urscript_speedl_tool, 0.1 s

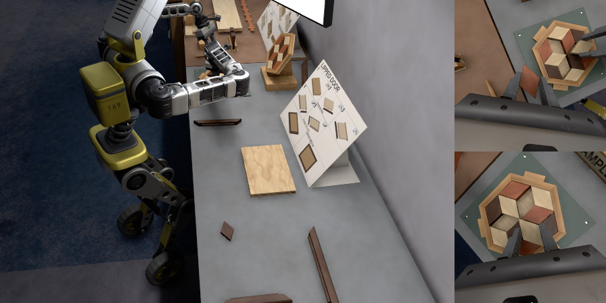R -21 1001 1564, 17 90 40, 92 0 -40, 37. L -63 954 1739, 39 90 -21, -47 0 -88, 37. Base. Camera 1897, 0 69 73, 100 0 0

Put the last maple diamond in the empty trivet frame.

speedl(in_tool([0.000, 0.000, 0.000, 0.00, 0.00, 0.00]), a=5) # right
rq_move(182) # right
speedl(in_tool([-0.081, -0.056, -0.042, -0.05, 0.02, 0.09]), a=5) # left
rq_move(182) # left
set_base([0.000, 0.000, 0.00])
